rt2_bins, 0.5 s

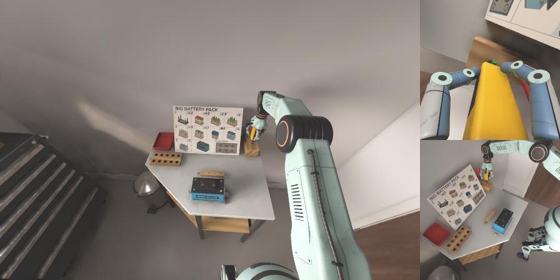R 675 -15 139, 2 -1 -100, 99 -12 2, 40, tips 0 -26 145, 30 10 145, -22 15 145. Base. Camera 50 215 741, 69 5 -72, 7 -100 0

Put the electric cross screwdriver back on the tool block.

0 128 128 127 128 128 128 151 128 104 134 156 143 138 100 144 140 128 128 128
